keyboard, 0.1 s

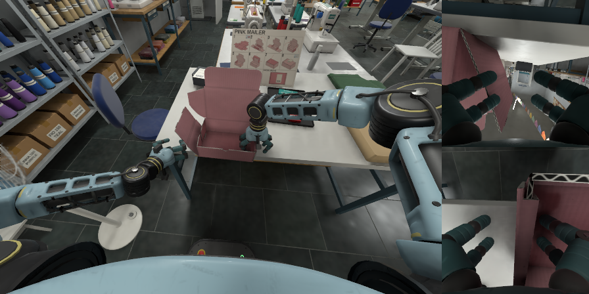R 149 520 386, 10 100 -1, -99 10 8, 64, tips 19 -40 125, 19 39 125, -19 40 125, -19 -41 124. L -178 468 370, 26 37 89, -97 14 22, 44, tips 19 30 114, 19 -30 114, -19 -29 114, -19 30 114. Base. Head 3 53. Camera 1335, 0 80 60, 100 0 0

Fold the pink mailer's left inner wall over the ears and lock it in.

R> z4 L> d12 r6 e2 j1
